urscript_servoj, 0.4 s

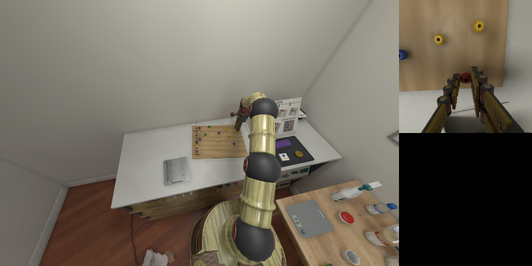R joints 23 56 6 66 0 51 76, 735 -295 880, 1 0 -100, 99 -16 1, 20. Torso joints 260. Base. Head -11 51. Camera 57 171 1746, 62 -12 -78, -19 -98 0
servoj([0.3967, 0.9716, 0.1107, 1.1528, 0.0023, 0.8860, 1.3304])
rq_move(216)
set_torso([0.260])
set_base([0.000, 0.000, 0.0000])
set_head([-0.1909, 0.8817])

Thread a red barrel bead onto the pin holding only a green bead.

servoj([0.2946, 0.8012, 0.1599, 1.3250, 0.0012, 0.8425, 1.4324])
rq_move(224)
set_base([0.000, 0.000, -0.0002])
